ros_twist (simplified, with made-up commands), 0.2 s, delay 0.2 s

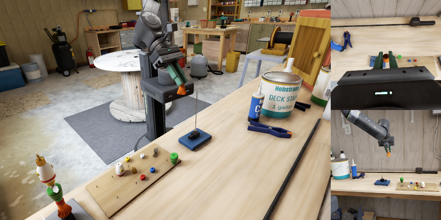R 560 -298 283, 66 13 -74, 23 -97 3, 15. Camera 1022 -670 495, -74 48 -48, 56 82 -4

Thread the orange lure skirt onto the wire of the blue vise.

twist: {linear: {x: -0.030, y: 0.068, z: -0.002}, angular: {x: 0.03, y: 0.01, z: 0.15}}
gripper: {position: 0.011}
